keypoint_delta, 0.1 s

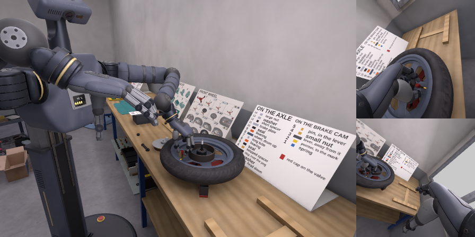R -108 156 382, 25 97 7, 93 -26 27, 96, tips 15 -11 124, 21 103 125, 4 105 126, -13 105 122, -28 103 103. L 25 399 716, -1 100 -1, -92 -1 40, 18, tips 15 -30 124, 24 -63 125, 6 -64 126, -10 -40 66, -22 -39 60. Base. Camera 523, 1 34 94, 100 -2 0

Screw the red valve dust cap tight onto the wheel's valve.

R500500499t500500500i500502500m501500500r500501500l500500500 L500500499503501483500501516t500498500i500502500m500503500l500500500
